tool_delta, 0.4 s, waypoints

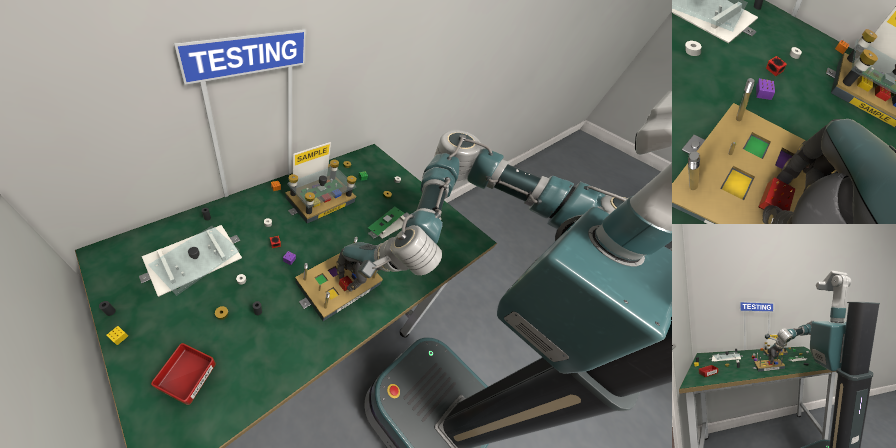R 99 634 382, -15 97 -18, -59 6 81, 9, tips 15 30 124, 15 64 125, 7 46 62, -10 43 56, -22 42 51. Base. Camera 1460, 9 75 66, 99 -12 0

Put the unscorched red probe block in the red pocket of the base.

R497502503499500500491t501515495i502485495m500500500r500500500l500500500
